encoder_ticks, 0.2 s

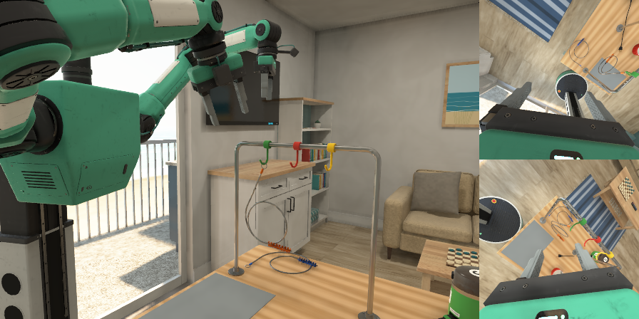R joints 107 40 -76 114 -73 81 -45, 502 -64 456, 19 42 -89, 80 46 38, 65. L joints -23 140 39 92 135 -93 30, 536 326 532, 0 0 -100, 0 -100 0, 110. Torso joints 729. Base. Camera 676 -753 433, -21 97 -12, 98 21 1
3266,2504,1188,3345,1216,2965,1540,65,1789,3636,2492,3099,3582,995,2395,110,729,0,0,2048

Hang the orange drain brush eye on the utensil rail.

3246,2543,1176,3382,1192,2884,1664,57,1789,3636,2492,3099,3582,995,2395,110,729,0,0,2048
